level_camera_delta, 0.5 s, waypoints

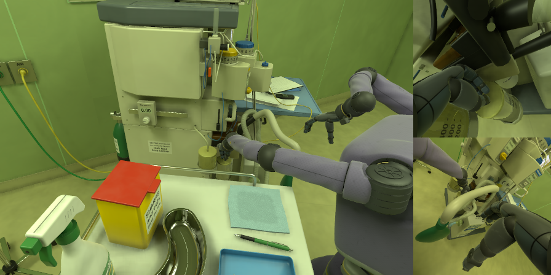R 457 518 814, 0 100 0, -62 0 78, 83, tips 17 -11 104, 26 92 107, 7 92 107. L 116 787 1001, 0 100 0, 36 0 -93, 2, tips 17 -32 105, 26 -50 106, 7 -50 106. Camera 1459, 2 55 83, 100 -3 0

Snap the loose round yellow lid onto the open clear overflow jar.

R500499499500500500500 L500491500501499500499t500497499i500503499m500502499
